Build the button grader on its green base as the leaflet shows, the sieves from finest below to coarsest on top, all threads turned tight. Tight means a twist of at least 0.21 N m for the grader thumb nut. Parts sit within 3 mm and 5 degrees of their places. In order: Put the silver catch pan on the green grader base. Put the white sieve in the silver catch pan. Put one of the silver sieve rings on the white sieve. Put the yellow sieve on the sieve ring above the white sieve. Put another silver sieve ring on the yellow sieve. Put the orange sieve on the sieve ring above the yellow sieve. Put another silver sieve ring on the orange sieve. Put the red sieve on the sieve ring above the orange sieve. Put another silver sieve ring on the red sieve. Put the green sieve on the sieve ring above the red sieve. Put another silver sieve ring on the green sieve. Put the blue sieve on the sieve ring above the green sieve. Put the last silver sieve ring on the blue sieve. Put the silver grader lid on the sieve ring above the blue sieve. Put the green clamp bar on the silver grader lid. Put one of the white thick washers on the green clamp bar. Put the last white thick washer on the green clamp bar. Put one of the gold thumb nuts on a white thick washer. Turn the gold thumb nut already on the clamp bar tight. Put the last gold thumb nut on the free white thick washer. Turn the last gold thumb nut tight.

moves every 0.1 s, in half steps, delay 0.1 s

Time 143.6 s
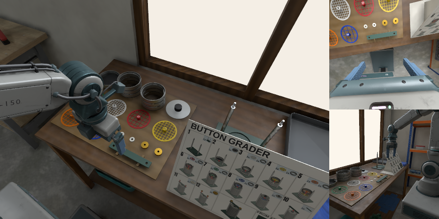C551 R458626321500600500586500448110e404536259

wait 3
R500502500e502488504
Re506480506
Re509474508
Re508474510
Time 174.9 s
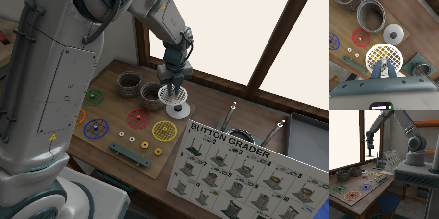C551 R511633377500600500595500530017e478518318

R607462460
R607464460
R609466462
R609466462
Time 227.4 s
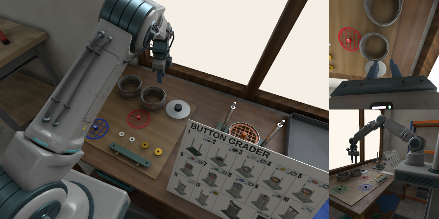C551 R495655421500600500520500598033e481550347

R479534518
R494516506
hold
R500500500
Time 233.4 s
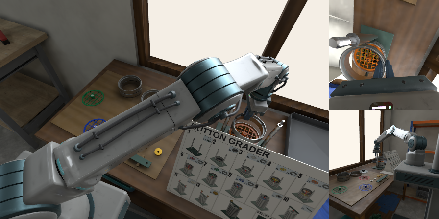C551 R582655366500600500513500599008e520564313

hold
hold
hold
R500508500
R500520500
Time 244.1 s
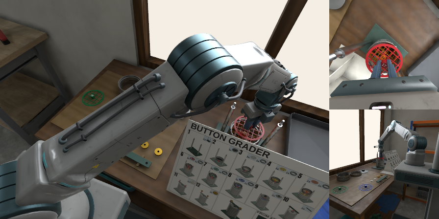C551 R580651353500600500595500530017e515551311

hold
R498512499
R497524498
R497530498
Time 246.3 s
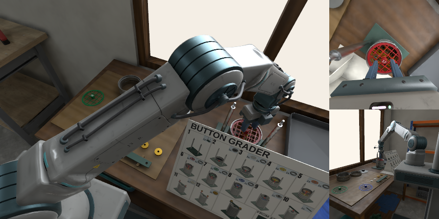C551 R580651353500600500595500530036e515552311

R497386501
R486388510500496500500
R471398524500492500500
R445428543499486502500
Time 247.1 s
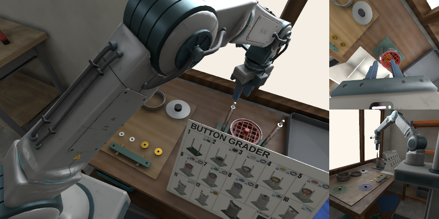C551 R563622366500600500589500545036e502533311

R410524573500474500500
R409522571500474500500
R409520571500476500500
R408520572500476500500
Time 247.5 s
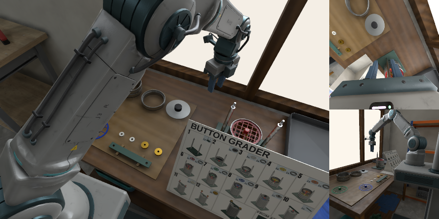C551 R544626380500600500580500560036e495530317

R410524573500476500500
R409524571500476500500
R409524571500476500500
R409524571500474500500
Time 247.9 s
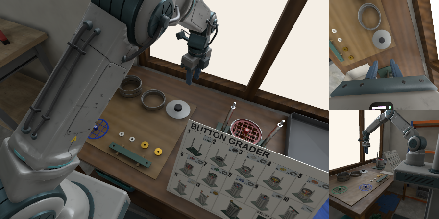C551 R525631394500600500569500573036e489531325

R411526572500474500497
R409526571500476500500
R409528571500476500500
R409530571500476500500
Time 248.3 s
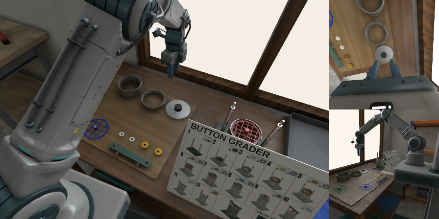C551 R507636408501600500555500584033e483535334

R412534570500476500500
R412534570502476501500
R412536570502476501500
R413538568500476500500
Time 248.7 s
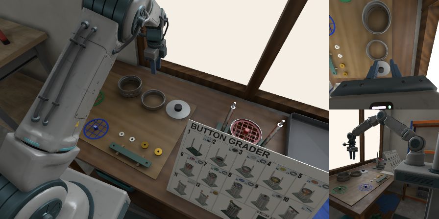C551 R489643423500600500540500592033e477542345

R413540568500476500500
R413542568500478500500
R415544565502478501500
R423548560500478500500
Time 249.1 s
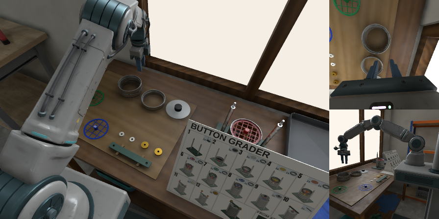C551 R471651436500600499524501597033e468554356

R435548552501482498500
R457542535501488498500
R479532515
R495518504502498501500
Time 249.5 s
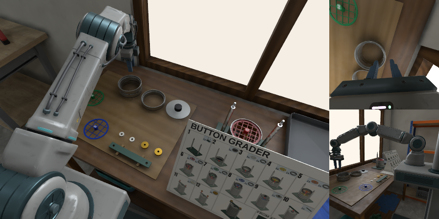C551 R459660445501600499513501599033e460568364

hold
hold
hold
R500508500
R500520500
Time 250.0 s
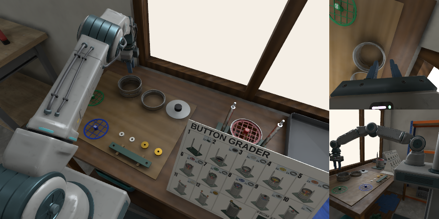C551 R459662445500600500513500599033e459570364

R500538500
R500550500
R500554500
R500550500
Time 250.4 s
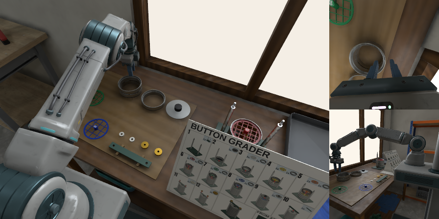C551 R459668445500600500513500599033e459574365

R500538500
R498526499
R500512500
hold
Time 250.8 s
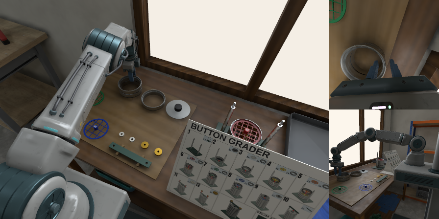C551 R459677445500600500513500599033e459580366

hold
hold
R500500500500500500467
hold
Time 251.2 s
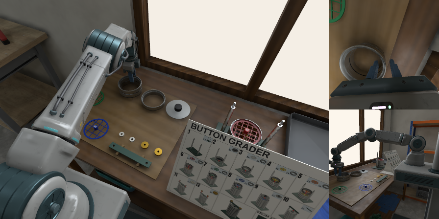C551 R459677445500600500513500599031e459580366

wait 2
R500498500
R500488500
R504472498
R516448489
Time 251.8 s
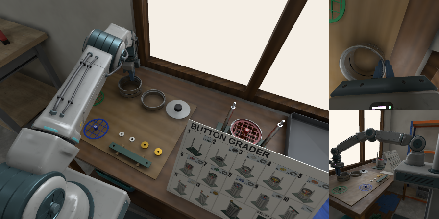C551 R459677445500600500513500599008e459580366

R533432478
R555426464
R572434453
R583440446
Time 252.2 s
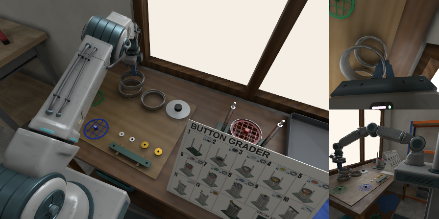C551 R465665442500600500513500599008e464567362

R584442444
R584442444
R583442446
R584444444
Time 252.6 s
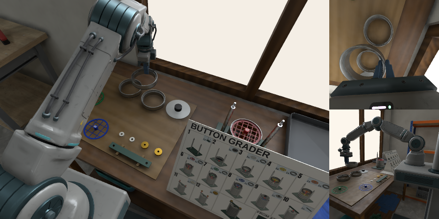C551 R482653431500600500513500599008e474553353

R584444444
R585446442
R587448443
R587452443
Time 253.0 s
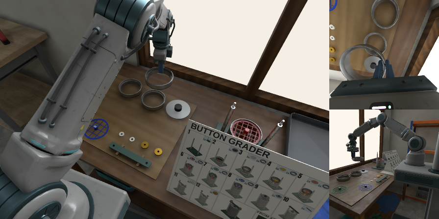C551 R499642420500600500513500599008e482544343

R588454442
R588456442
R589458440
R591460441
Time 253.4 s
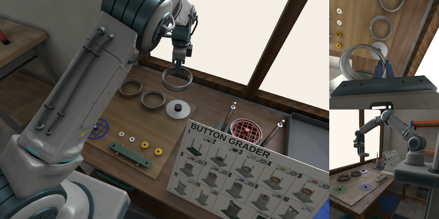C551 R517632408500600500513500599008e489538333

R592462439
R592464439
R590466438
R592470439
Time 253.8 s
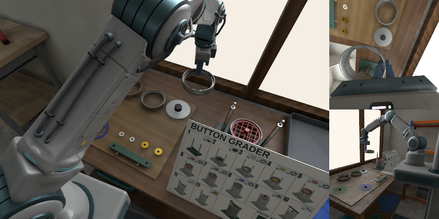C551 R536625396500600500513500599008e496536324

R592470439
R592472439
R592470439
R593470438
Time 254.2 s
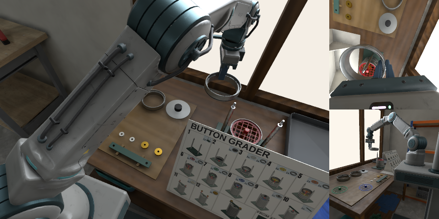C551 R554619384500600500513500599008e502537317

R593474438
R592488439
R584510444
R559550461
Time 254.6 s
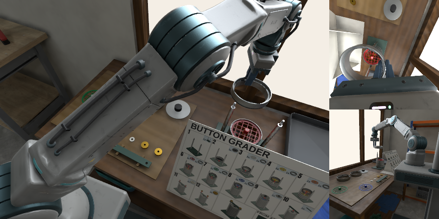C551 R573614372500600500513500599008e509543313

R532588480
R509610494
R501612498
R500606500
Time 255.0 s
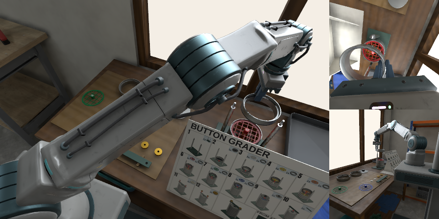C551 R582629367500600500513500599008e515552312

R500594500
R500568500
R498540499
R498518499
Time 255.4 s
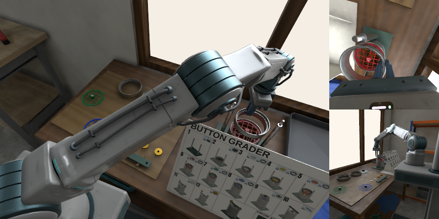C551 R582648367500600500513500599008e518560313

hold
hold
hold
R500508500
R500520500
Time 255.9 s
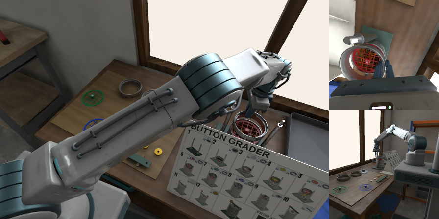C551 R582650366500600500513500599008e519561313

R500528500
R500526500
R500522500
R500516500
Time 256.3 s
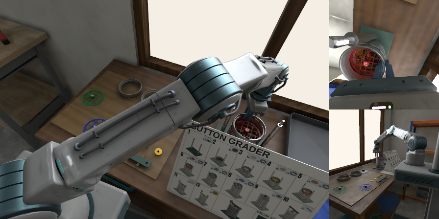C551 R582655366500600500513500599008e519564314

R500510500
hold
hold
R500502500500500500520
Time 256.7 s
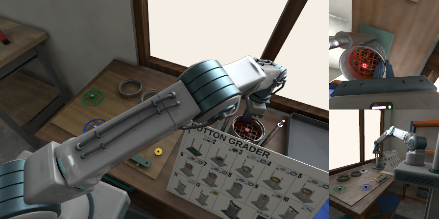C551 R582657366500600500513500599008e520565314

hold
hold
hold
R500496500
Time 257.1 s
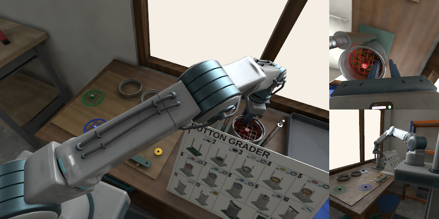C551 R582657366500600499513501599028e520565314

R500486500
R500470500
R500440500
R500414500
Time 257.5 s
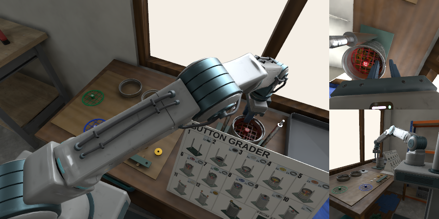C551 R582653366500600500513500599028e519564314

R500394500
R494386501502502501500
R477390507502506501500e476442485
R454402514500508500500e468434487
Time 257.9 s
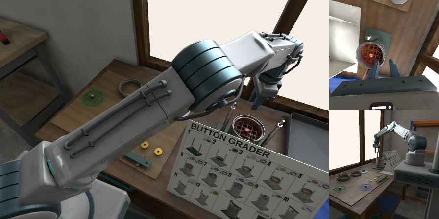C551 R581632367500600500514500599028e516554312

R424438524500514500500e458426492
R402474533500518500503
R389508535499520502500
R387520534499520502500
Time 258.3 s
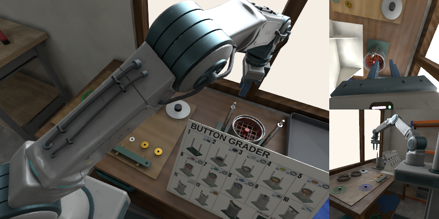C551 R565622372501600500524499597031e508540310

R388526532499522502500
R389524535500522500500
R389524535500522500500
R389526535500520500500
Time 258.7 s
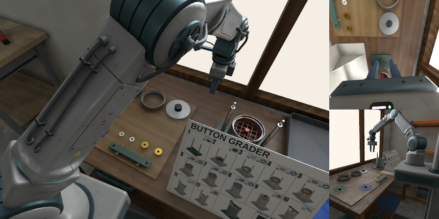C551 R542627378500600500538500592031e498530313

R390526533499520502503
R389524535499520502500
R389524535500522500500
R387526534500522500500
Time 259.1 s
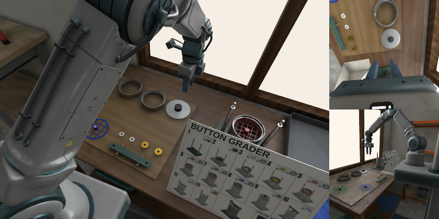C551 R520632385500600500551500586034e488525318

R388528532500520500500
R389528535502520501500
R390528533502520501500
R390528533500520500503
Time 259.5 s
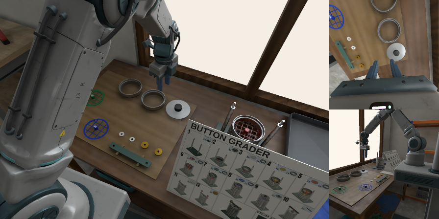C551 R497638391500600500564499577034e478523325

R390528533499520502500
R389530535499520502500
R392532534500522500500
R390532533500522500500
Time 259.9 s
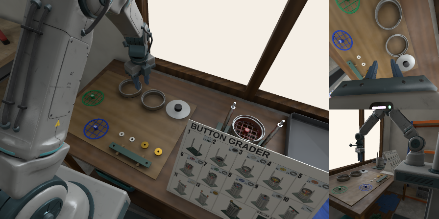C551 R475644398500600500574500567037e468525333

R390532533500520500500
R392532534500520500503
R392534534500520500500
R390536533502520501500
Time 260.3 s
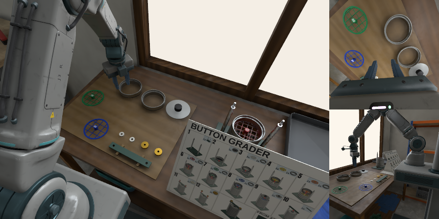C551 R453650404500600499583500555040e456528342

R390536533502520501500
R393534532500520500500
R392534534500520500500
R393536532500520500500
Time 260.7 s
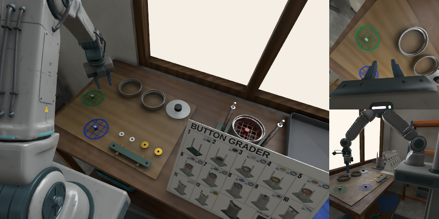C551 R430658411500600499590500543040e442535350

R402540529502518501500
R417544524502516501500
R446540516500510500500
R473532509500504500500
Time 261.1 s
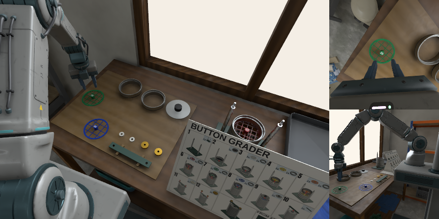C551 R411666416500600500595500531040e429544356

R492516502
R500506500
hold
hold
R502512501
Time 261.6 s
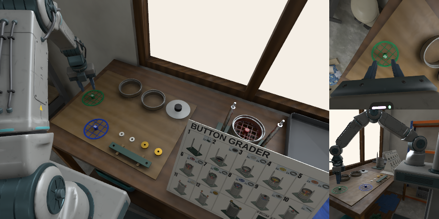C551 R409669417500600500595500530040e426548357

R502528501
R503554502
R505568503
R504562500
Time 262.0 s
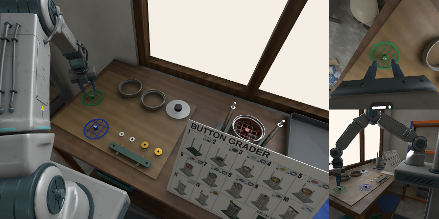C551 R410675417500600500595500530040e426552359

R503542499
R500520500
hold
hold
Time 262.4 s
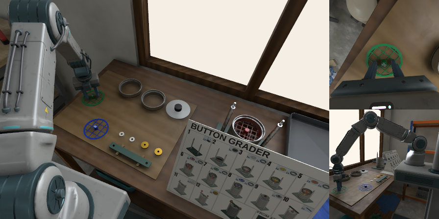C551 R410684417500600500595500530040e426559362

hold
hold
R501500498500502500460
hold
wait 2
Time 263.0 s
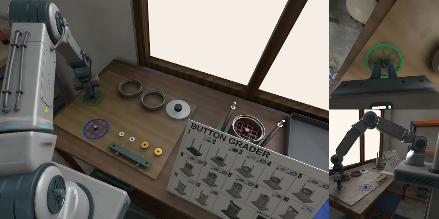C551 R410684417500600500596500530017e426559362

R502498501
R502486501
R506470499
R520448491
R541434483
